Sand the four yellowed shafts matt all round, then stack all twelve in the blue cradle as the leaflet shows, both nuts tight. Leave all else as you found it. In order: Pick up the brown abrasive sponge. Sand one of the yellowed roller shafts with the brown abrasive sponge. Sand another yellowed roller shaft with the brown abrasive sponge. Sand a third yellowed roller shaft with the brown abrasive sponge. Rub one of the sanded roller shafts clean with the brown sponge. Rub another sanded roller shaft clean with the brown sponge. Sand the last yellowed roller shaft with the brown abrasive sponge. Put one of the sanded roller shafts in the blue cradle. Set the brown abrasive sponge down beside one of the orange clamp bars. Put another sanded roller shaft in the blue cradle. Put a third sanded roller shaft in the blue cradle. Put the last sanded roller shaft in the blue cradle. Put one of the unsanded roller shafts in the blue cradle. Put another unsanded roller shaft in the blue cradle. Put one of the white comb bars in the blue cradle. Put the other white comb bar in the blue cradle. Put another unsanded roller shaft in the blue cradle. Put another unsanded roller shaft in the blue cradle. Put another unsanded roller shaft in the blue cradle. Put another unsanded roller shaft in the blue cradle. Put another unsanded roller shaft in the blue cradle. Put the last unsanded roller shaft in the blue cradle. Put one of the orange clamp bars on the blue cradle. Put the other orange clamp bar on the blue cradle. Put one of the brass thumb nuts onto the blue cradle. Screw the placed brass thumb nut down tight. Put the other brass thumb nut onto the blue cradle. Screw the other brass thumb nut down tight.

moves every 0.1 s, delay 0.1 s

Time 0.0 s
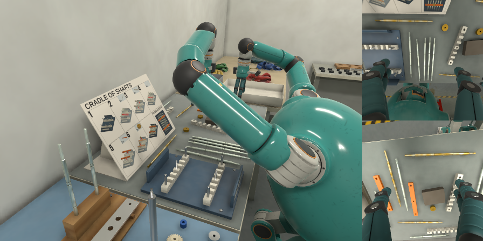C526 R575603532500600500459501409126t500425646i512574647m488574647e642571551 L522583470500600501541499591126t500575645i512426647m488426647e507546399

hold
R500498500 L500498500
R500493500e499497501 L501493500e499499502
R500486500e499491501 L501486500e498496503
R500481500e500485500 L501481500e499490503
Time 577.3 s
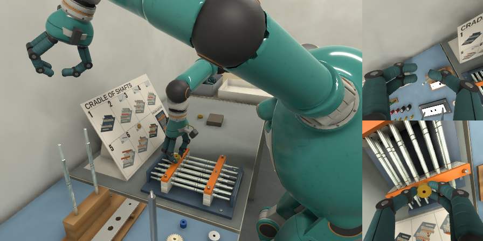C526 R500620418500600500419500441019t500483644i512518646m488519646e537552482 L430538380449585510570535562019t500518629i512483631m488483630e516510329

R501502498499558501500e500500499
R500502498499558500500
R500502498500558500500
R500502499500558500500e499500498
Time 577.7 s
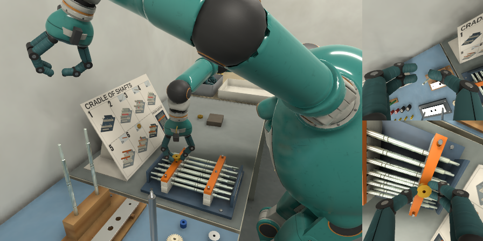C526 R500620417500600500403500522019t500483644i512518645m488519646e537552481 L430538380449585510570535562019t500518629i512483631m488483630e516510329

R499502499499558500500
R498502499499557500500
R498502500500557501500e500499497
R498502500500558501500
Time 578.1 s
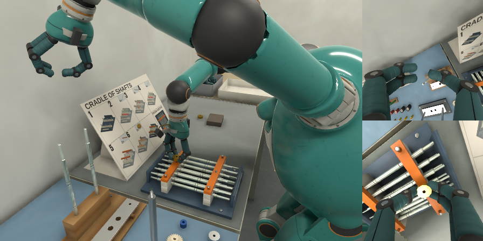C526 R500620416500600499453501588019t500482644i512518645m488518646e537552480 L430538380449585510570535562019t500518629i512483631m488483630e516510329

R498500501500554500500
R498500501499534500500i500477490m500475488
hold
hold
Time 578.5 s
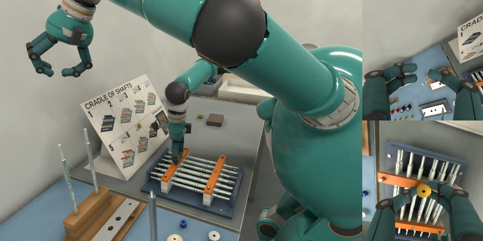C526 R499620416500600500512500599019t500482644i512518645m488518646e537553480 L430538380449585510570535562019t500518629i512483631m488483630e516510329

hold
R499499501
R499498501e500494500
R499496501e500494500
R499495501
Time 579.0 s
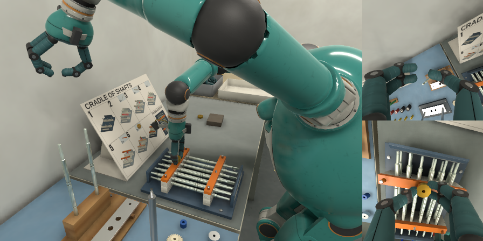C526 R499620416500600500514500599019t500482644i512518645m488518646e537552480 L430538380449585510570535562019t500518629i512483631m488483630e516510329

hold
Rt500527486i500478490m500476489
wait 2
Rt500515494i500489496m500488495
R499495501500497500500t500501500i500499500m500499500
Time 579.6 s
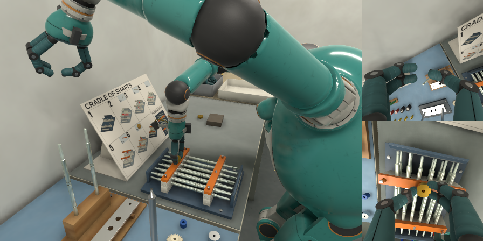C526 R499620416500600500514500599019t500482645i512518645m488518646e537552480 L430538380449585510570535562019t500518629i512483631m488483630e516510329

R500494501500484500500t500499500i500501500m500501500
R501494501501469500500t500498500i500503500m500503500
R501496501501457500500t500498499i500504500m500504500
R501499501500449500500t500497499i500505500m500505500e500498502
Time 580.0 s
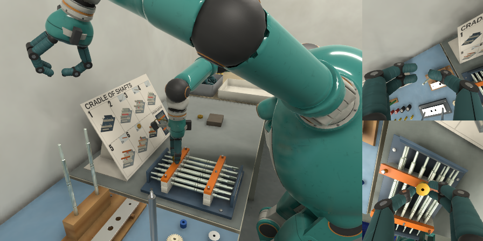C526 R499618416500600500473500596026t500478645i512520646m488520646e537551480 L430538380449585510570535562019t500518629i512483631m488483630e516510329

R500500500500445500500t500496499
R500500500501444500500t500496500i500503500m500503500
R501501500501445499500t500498501
R500500500501445499500t500499501i500502501m500502501e499500500
